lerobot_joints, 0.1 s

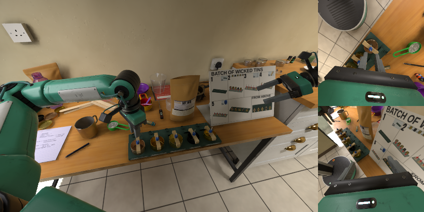R joints -61 135 53 72 164 -70 98, 697 -264 233, 3 77 -64, 100 -4 0, 100. L joints 91 55 -78 133 -80 99 -133, 411 215 136, 0 0 -100, 51 86 0, 22. Torso joints 463. Base. Head 18 38. Camera 137 26 516, 75 24 -62, 31 -95 0
{"right_j1.pos": -60.6, "right_j2.pos": 134.8, "right_j3.pos": 53.3, "right_j4.pos": 71.8, "right_j5.pos": 164.1, "right_j6.pos": -69.5, "right_j7.pos": 98.2, "right_grip.pos": 91, "left_j1.pos": 91.3, "left_j2.pos": 55.5, "left_j3.pos": -77.7, "left_j4.pos": 132.7, "left_j5.pos": -80.4, "left_j6.pos": 99.1, "left_j7.pos": -132.6, "left_grip.pos": 20, "t1.pos": 462.8, "forward.pos": 0.0, "left.pos": 0.0, "turn_left.pos": 0.0, "pan.pos": 17.9, "tilt.pos": 37.9}

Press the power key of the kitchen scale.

{"right_j1.pos": -60.7, "right_j2.pos": 134.8, "right_j3.pos": 53.3, "right_j4.pos": 71.7, "right_j5.pos": 164.1, "right_j6.pos": -69.5, "right_j7.pos": 98.2, "right_grip.pos": 91, "left_j1.pos": 92.2, "left_j2.pos": 55.1, "left_j3.pos": -77.0, "left_j4.pos": 132.2, "left_j5.pos": -79.0, "left_j6.pos": 100.0, "left_j7.pos": -132.5, "left_grip.pos": 20, "t1.pos": 462.7, "forward.pos": 0.0, "left.pos": 0.0, "turn_left.pos": 0.0, "pan.pos": 17.8, "tilt.pos": 38.0}
